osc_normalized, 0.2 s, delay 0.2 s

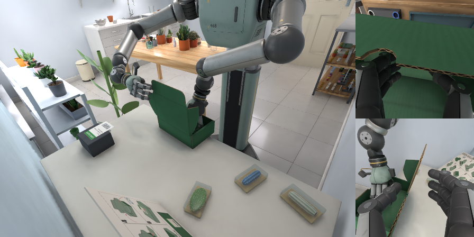R 551 -89 1021, -6 99 -13, 93 10 35, 50, tips 0 -35 145, 23 33 147, 0 33 147, -23 33 146. L 468 30 826, 36 -15 -92, 10 99 -12, 50, tips 0 34 145, 23 -32 147, 0 -34 146, -23 -33 146. Base. Camera 999 487 1386, -58 -57 -58, -66 75 -9

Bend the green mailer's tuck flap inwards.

[0.160, -0.009, -0.026, 0.042, 0.125, 0.014, 0.39, 0.000, 0.040, 0.002, 0.000, -0.039, 0.003, 0.000, -0.043, 0.000, 0.000, -0.035, 0.007, 0.000, 0.000, 0.000, 0.000, 0.000, 0.000, 0.17, 0.000, 0.000, 0.000, 0.000, 0.000, 0.000, 0.000, 0.000, 0.000, 0.000, 0.000, 0.000, 0.000, 0.000, 0.000]
